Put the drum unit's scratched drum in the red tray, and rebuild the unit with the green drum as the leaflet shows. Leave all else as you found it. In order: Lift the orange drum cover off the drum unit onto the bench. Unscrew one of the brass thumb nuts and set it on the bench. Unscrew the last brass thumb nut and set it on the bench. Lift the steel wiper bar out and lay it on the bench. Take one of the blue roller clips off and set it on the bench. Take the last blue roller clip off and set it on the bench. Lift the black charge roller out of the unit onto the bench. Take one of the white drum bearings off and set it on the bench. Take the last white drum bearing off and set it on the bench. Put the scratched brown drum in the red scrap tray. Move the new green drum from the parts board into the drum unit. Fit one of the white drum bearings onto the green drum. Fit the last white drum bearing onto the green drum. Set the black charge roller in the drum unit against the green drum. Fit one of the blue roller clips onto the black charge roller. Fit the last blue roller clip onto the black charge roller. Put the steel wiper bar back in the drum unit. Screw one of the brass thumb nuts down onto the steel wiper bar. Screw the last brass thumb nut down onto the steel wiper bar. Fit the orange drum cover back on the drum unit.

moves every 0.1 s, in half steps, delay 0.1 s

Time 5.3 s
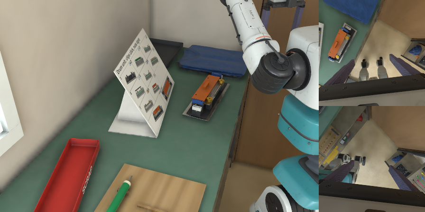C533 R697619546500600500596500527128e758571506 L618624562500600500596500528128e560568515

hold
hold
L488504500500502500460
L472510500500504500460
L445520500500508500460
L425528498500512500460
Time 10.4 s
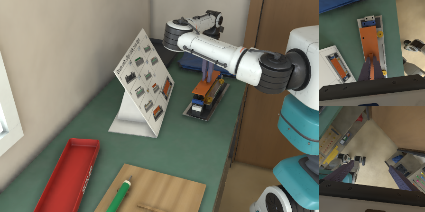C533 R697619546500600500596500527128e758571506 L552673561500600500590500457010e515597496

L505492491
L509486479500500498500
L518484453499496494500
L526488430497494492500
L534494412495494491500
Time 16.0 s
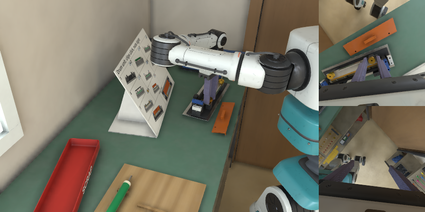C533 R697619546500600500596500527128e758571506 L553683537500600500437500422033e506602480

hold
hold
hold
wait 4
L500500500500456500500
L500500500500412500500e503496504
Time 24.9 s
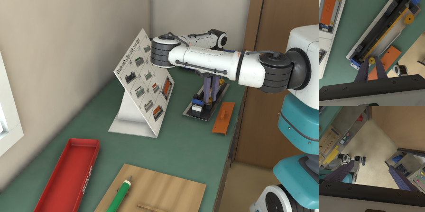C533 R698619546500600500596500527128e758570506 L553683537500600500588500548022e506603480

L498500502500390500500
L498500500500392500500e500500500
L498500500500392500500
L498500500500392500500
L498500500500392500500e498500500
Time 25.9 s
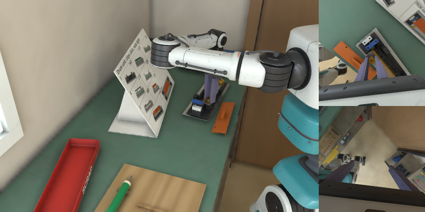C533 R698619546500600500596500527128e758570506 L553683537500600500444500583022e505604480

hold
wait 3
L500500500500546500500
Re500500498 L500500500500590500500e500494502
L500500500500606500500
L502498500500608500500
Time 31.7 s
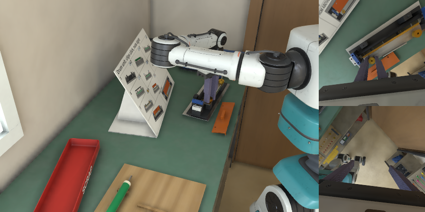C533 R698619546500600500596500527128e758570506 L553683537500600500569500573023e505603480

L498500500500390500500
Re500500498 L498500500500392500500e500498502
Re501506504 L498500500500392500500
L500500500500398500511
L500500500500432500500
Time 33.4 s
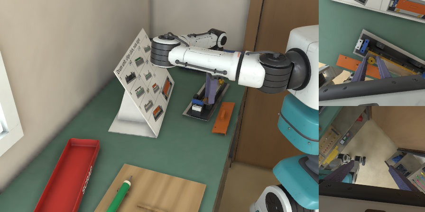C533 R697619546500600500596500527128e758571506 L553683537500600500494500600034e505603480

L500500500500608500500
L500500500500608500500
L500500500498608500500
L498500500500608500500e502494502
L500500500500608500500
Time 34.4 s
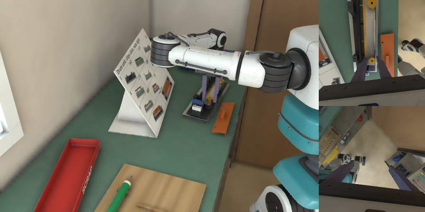C533 R697619546500600500596500527128e758571506 L553683537500600500596500470034e506603480

L500500498500608500500e500498500
L500500500502608500500
L500500500502608500500
L500500500500608500500e500496500
L500500500500608502500
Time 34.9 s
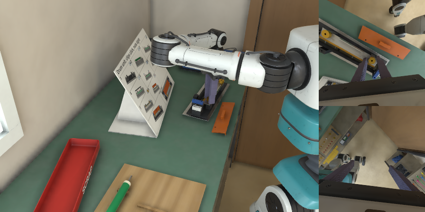C533 R697619546500600500596500527128e758571506 L553683537500600500515500401034e505603480

L500500502500610502500
L500500500500610500500
L500500500500608500500e500494498
L500500500500608500500
L500498500500608500500
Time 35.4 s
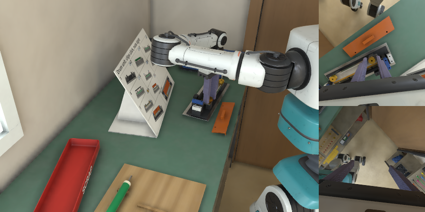C533 R697619546500600500596500527128e758571506 L553683537500600500423500436034e506602480

L500500500500608500500
L500502498500608500500e500498500
L500500500500602500466
L500500500500568500500
hold
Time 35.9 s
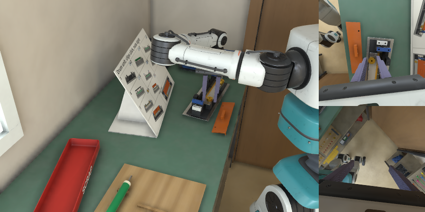C533 R697619546500600500596500527128e758571506 L553683537500600500405500530034e506602480

L500500500500466500500
Re500500498 L500500500500416500500e500496502
L498500500500396500500
L498500500500392500500
L498500500500392500500
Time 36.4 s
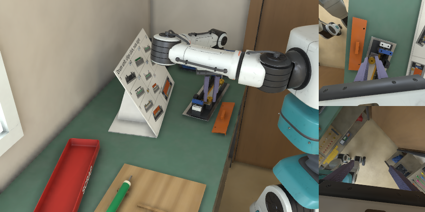C533 R698619546500600500596500527128e758571506 L553683537500600500400500502023e506602480

Re500500498 L498500500500392500500e500496500
L498500500500392500500
L498500500500390500500
L498500500500390500500
L498500500500392500500e500500500
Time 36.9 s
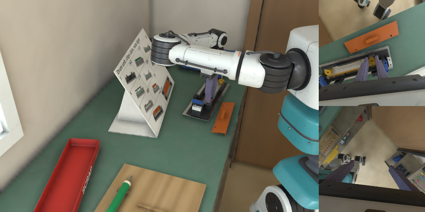C533 R698619546500600500596500527128e758571506 L553683537500600500455500411023e506602480

L498500500500392500500
L498500500500392500500
Re500500498 L498500500500392500500e500496500
L498500500500392500500
L498500500500392502500
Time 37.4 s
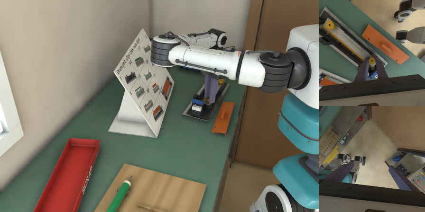C533 R698619546500600500596500527128e758570506 L553683537500600500552500415023e506602480

L498500500500392502500
L498500500500392500500e500498498
L498500500500390500500
L498500500500390500500
L498500500500392500500
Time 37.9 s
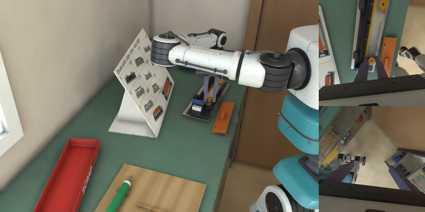C533 R698619546500600500596500527128e758570506 L553683537500600500600500500023e506603480

L498500500500392502500e502498502
L498500500500392500500
L498500500500392500500
L498500500500392500500e500498500
L498500500500392500500
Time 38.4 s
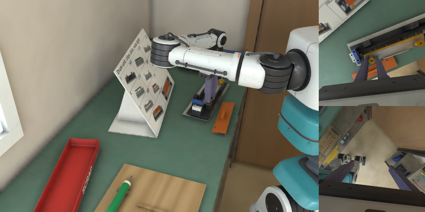C533 R698619546500600500596500527128e758571506 L553683537500600500553500585023e505604480

L498500500500392500500
Re500504500 L498500500500392500500e500498502
L498500500500398500510
L498500500500430500500
L498500500500468500500
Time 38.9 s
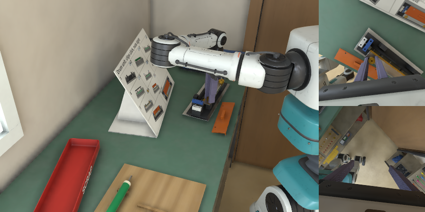C533 R698619546500600500596500527128e758571506 L553683537500600500457500590023e505603480

L498500500500490502500
hold
hold
hold
L502500500
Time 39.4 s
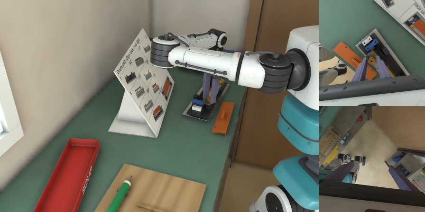C533 R697619546500600500596500527128e758571506 L553683537499600501444499583033e505603480

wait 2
L500500500500544498500
L500500500498590500500
L500500500500608500500e502494502
L500500502500608500500
L500500500500608500500
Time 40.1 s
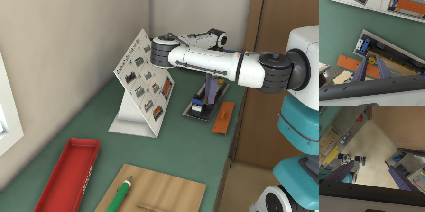C533 R697619546500600500596500527128e758571506 L553683537500600500494500600033e505603480

L500500500500608500500
L500500500500608500500e500496500
L500500500500608500500
L500500500500608500500
L500500500500608500500e500498500
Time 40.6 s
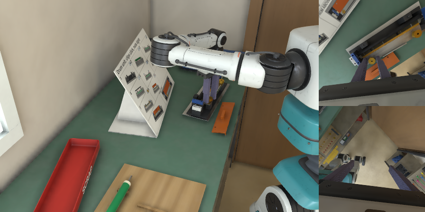C533 R697619546500600500596500527128e758571506 L553683537500600500582500557033e505603480

L500500500500608502500
L500500500500608502500
Re500500498 L500500500500610500500e500496502
L500500500500608500500
L500500500500608500500
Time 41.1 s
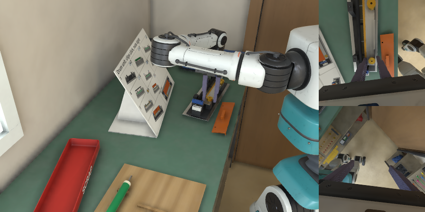C533 R698619546500600500596500527128e758571506 L553683537500600500592500460033e506602480

L500500498500608500500
L498500500500608500500e500494500
Re501506504 L500500500500608502500
L500500502500608502500
L500500500500608500500e500500500
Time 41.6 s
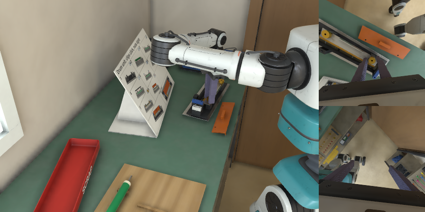C533 R697619546500600500596500527128e758571506 L553683537500600500514500401033e506602480

L500498500500608500500
L500500500500608500500
L500500500500610500500e500496498
L500500500500608500500
L500500500500608500500
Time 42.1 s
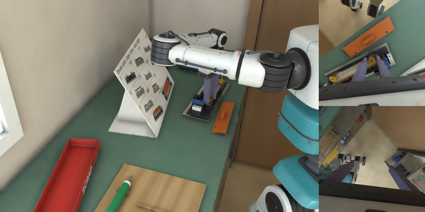C533 R697619546500600500596500527128e758571506 L553683537500600500423500436033e506602480

L500500500500608500500
L498500500500608500500e500496500
L500500498500602500466
L500500500500570500500
L500502500500526500500
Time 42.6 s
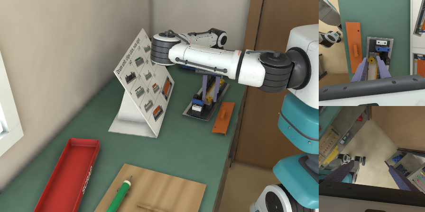C533 R697619546500600500596500527128e758571506 L553682537500600500405500530033e506601480

L500500500500464500500
L498500500500414500500e502496502
L498500500500394500500
L498500500500392500500
L498500500500390500500
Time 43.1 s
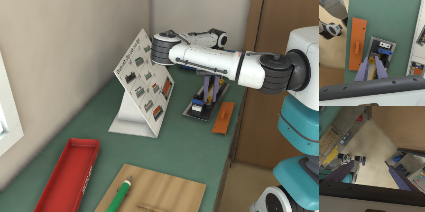C533 R698619546500600500596500527128e758571506 L553683537500600500400500492023e506602480

L498498500500390500500e500498500
L498498500500390500500
L498498500500390500500
L498498500500390500500e500500500
L498498500500390500500
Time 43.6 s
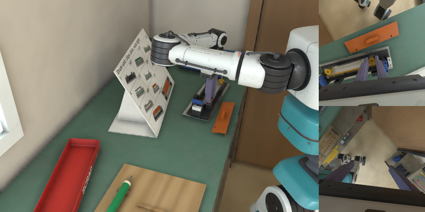C533 R698619546500600500596500527128e758571506 L553683537500600500456500410023e506602480

L498498500500390500500
L498498500500390500500e502496502
L498498500500390500500
L498498500500392500500
L498498500500392500500
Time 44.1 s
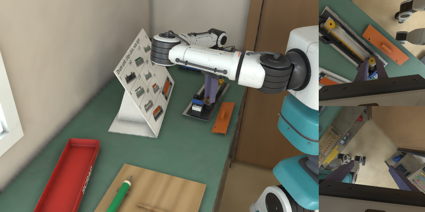C533 R698619546500600500596500527128e758571506 L553682537500600500554500416023e506602480

L498498500500390500500e500500500
L498498500500390500500
L498498500500390500500
L498498500500390500500e502498502
L498498500500390500500
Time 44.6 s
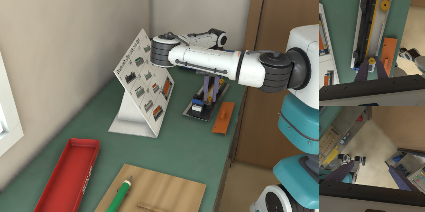C533 R698619546500600500596500527128e758571506 L553682537500600500600500503023e505603480

L500496500500390500500
L500498500500392500500e502496502
L500500500500392500500
L500500500500390500500
L500498500500390500500
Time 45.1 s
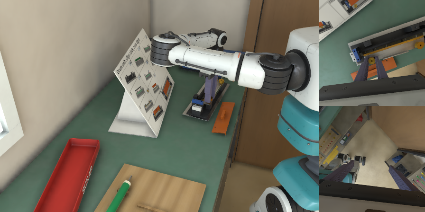C533 R698619546500600500596500527128e758572506 L553682537500600500549500587023e505602480

L500500500500392500500e500500502
L500500500500392500500
L500500500500398500500
L500500500500436500500
L500498500502476500500
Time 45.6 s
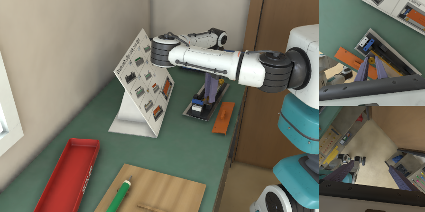C533 R697619546500600500596500527128e758571506 L553682537500600500453500588023e506603480

L500500500
hold
L500498500
L500490500
L502480502500502500500
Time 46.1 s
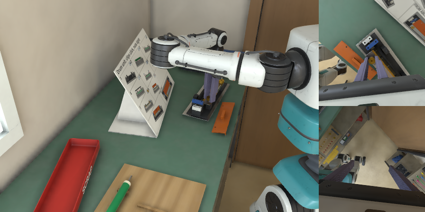C533 R697619546500600500596500527128e758571506 L553682537500600500444500583023e505604480

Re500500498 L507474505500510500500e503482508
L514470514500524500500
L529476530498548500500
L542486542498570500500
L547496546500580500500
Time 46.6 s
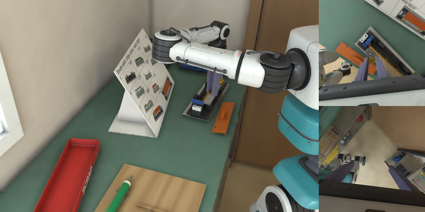C533 R697619546500600500596500527128e758571506 L556675540500600500461500592023e507600484

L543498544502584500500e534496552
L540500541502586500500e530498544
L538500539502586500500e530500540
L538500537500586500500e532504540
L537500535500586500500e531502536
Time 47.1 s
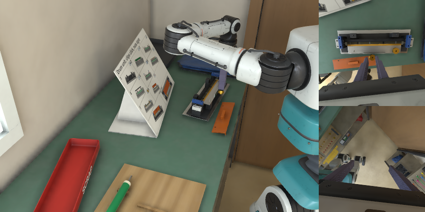C533 R697619546500600500596500527128e758571506 L568675552500600500538500592019e516600498

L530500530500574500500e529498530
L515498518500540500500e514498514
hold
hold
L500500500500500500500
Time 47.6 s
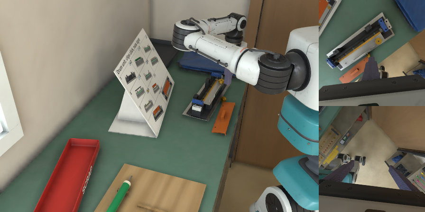C533 R698619546500600500596500527128e758571506 L574675558500600499578500562000e522600504

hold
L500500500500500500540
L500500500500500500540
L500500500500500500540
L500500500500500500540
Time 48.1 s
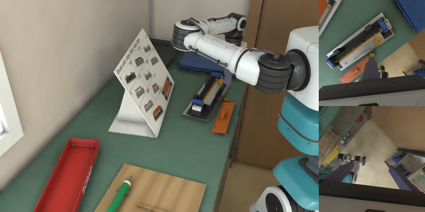C533 R697619546500600500596500527128e758571506 L574675558500600500578500562000e522600504

L500500500500500500535
hold
hold
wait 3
L502512500500502500500
L506528497500504500500
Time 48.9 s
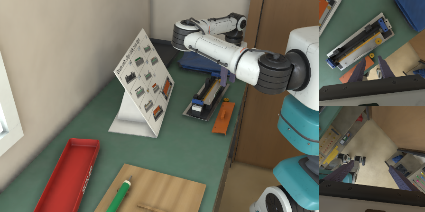C533 R697619546500600500596500527128e758571506 L574675558500600500578500562045e523600504

L512552496500508500500
L516566496502510500500
L512564498502508500500
L506550499
L500534500
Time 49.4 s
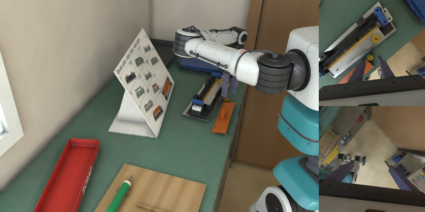C533 R697619546500600500596500527128e758571506 L577689557500600500582500557045e524607506

L502520502
L509510507
L516504512
L520500515e518498516
L522498515e518494516
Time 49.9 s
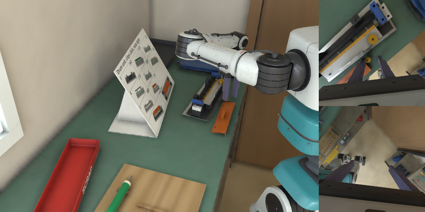C533 R697619546500600500596500527128e758571506 L580693559500600500582500557045e526610507

L522500515
L520500515
L516496510
L507492505
L498478498
